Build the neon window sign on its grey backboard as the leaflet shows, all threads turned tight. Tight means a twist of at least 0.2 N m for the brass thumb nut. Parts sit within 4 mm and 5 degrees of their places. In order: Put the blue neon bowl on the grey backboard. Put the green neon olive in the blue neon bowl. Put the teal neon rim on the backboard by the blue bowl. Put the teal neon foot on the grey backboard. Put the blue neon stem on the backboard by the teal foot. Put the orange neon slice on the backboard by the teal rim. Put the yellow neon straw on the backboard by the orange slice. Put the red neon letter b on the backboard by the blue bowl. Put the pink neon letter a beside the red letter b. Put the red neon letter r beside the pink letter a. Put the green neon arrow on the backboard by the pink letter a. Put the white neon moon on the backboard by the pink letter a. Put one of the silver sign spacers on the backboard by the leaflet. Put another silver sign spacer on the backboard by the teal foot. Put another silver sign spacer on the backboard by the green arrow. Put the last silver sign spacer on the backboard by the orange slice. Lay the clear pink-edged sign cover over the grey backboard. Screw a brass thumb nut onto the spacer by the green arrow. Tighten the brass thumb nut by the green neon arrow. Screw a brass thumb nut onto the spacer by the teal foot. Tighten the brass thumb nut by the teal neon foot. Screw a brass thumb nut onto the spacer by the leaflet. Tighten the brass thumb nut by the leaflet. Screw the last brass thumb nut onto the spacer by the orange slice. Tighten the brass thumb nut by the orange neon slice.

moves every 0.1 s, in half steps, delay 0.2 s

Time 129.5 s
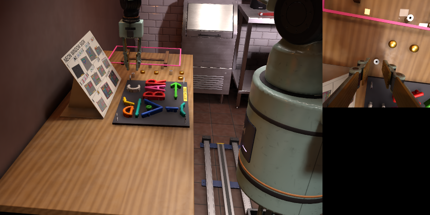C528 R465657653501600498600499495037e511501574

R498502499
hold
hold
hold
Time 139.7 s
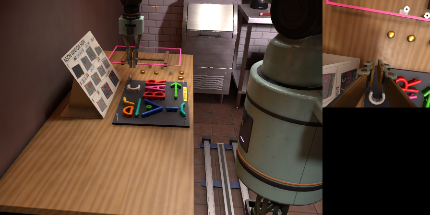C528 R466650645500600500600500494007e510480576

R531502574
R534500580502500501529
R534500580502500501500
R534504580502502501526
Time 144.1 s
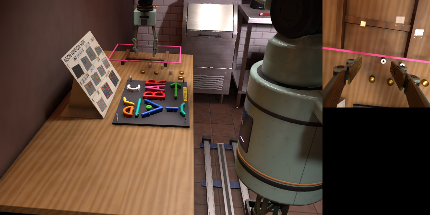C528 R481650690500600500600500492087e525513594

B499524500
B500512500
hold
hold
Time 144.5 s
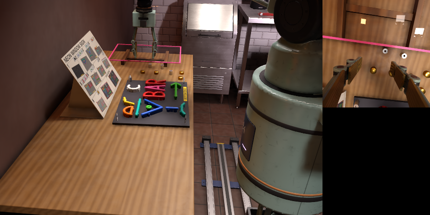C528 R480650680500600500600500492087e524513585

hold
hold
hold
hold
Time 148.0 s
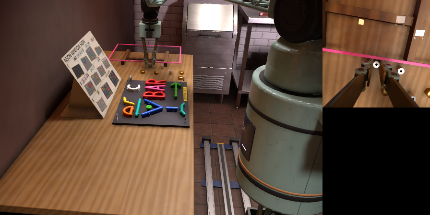C528 R488667689500600500600500494017e529534589

R500442500
R500426497
R504420483
R510430464
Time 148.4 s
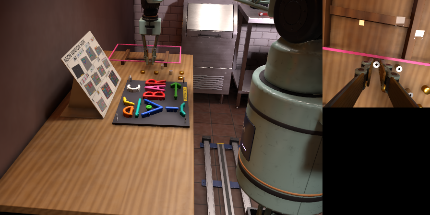C528 R488660689500600501600500494017e529528588

R514456441
R520482422
R522496411
R527498396
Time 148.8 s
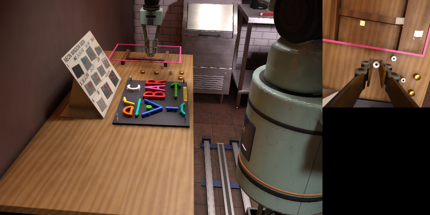C528 R489647682499600502600501494017e529504585

R529498385
R531498376
R533498374
R531500376
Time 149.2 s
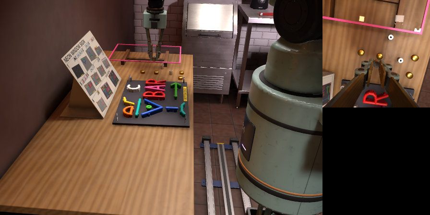C528 R495646660499600503600501494017e530482578

R531502376
R531502376
R533502374
R533500374
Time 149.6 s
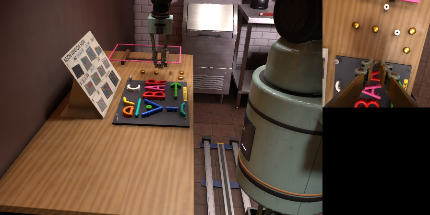C528 R502646634499600503600501494017e530464570

R531500376
R530502375
R533502374
R533502374
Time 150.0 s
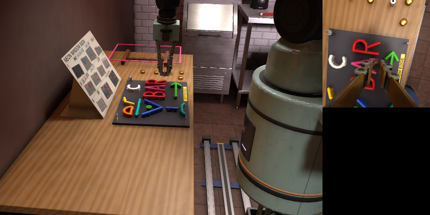C528 R508646607499600503600501494017e530453563

R531502376494498498500
R531502376
R533502374
R534502376
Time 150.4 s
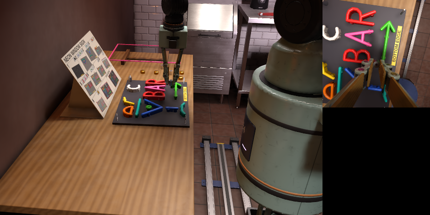C528 R516646577499600502600501495017e526445556

R533502377
R531502376
R530504375
R528508386
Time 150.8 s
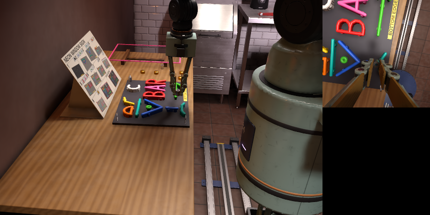C528 R522646554499600502600501495017e523443552

R523514403
R513526442
R504532480
R501526498
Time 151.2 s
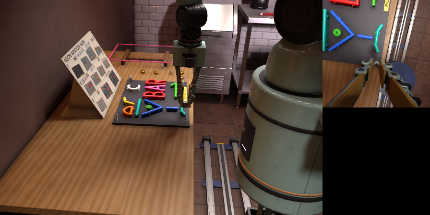C528 R528647530500600502600500495017e513448550

R499514502
hold
hold
hold
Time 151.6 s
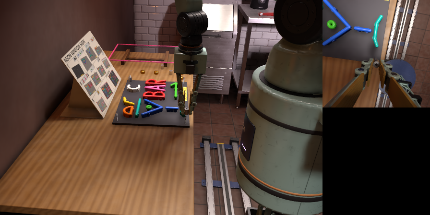C528 R529652527500600500600500495017e511454553

R500502500
R497506500
R497510500
R498512499
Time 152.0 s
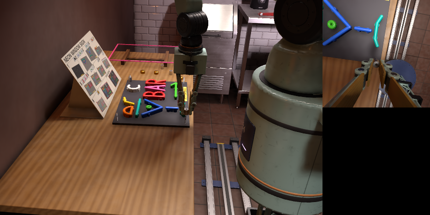C528 R528653527500600500600500495017e510454553

R500512500
R500512500
R500512500
R500510500
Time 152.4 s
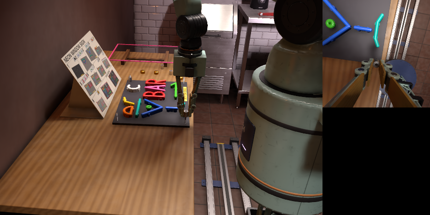C528 R528655527500600500600500495017e509457554

hold
hold
R500500500
hold
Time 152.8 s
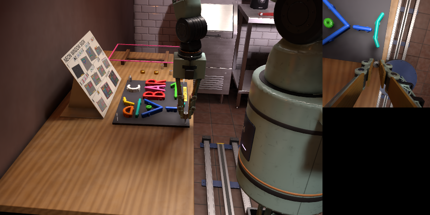C528 R528657527500600500600500495017e508459555

R500502500
R500508500
R500518500
R500526500
R500526500
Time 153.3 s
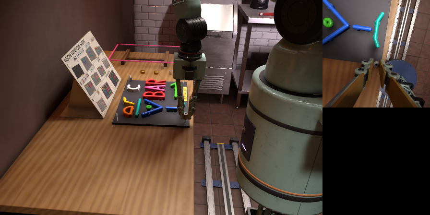C528 R528658527500600500600500495017e508460555

R500520500
R500512500
R501506498
hold
